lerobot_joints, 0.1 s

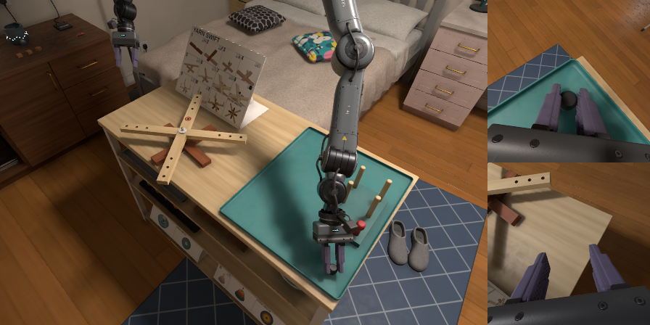R joints 38 88 -85 117 -11 -6 -116, 387 -364 186, 49 37 -79, 60 -80 0, 56. L joints 32 47 -61 33 -5 -16 -80, 531 703 37, 52 48 -71, 68 -73 0, 25. Torso joints 590. Base. Camera 948 739 825, -52 -44 -74, -64 76 0
{"right_j1.pos": 38.1, "right_j2.pos": 88.2, "right_j3.pos": -84.9, "right_j4.pos": 116.7, "right_j5.pos": -10.7, "right_j6.pos": -6.3, "right_j7.pos": -115.5, "right_grip.pos": 60, "left_j1.pos": 31.7, "left_j2.pos": 46.9, "left_j3.pos": -61.4, "left_j4.pos": 33.2, "left_j5.pos": -5.2, "left_j6.pos": -15.6, "left_j7.pos": -80.3, "left_grip.pos": 26, "t1.pos": 589.7, "forward.pos": 0.0, "left.pos": 0.0, "turn_left.pos": 0.0}

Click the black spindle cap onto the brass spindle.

{"right_j1.pos": 38.1, "right_j2.pos": 88.3, "right_j3.pos": -84.9, "right_j4.pos": 116.7, "right_j5.pos": -10.8, "right_j6.pos": -6.2, "right_j7.pos": -115.6, "right_grip.pos": 60, "left_j1.pos": 27.3, "left_j2.pos": 54.6, "left_j3.pos": -60.5, "left_j4.pos": 50.8, "left_j5.pos": -5.6, "left_j6.pos": -23.6, "left_j7.pos": -77.7, "left_grip.pos": 0, "t1.pos": 589.6, "forward.pos": 0.0, "left.pos": 0.2, "turn_left.pos": 0.0}
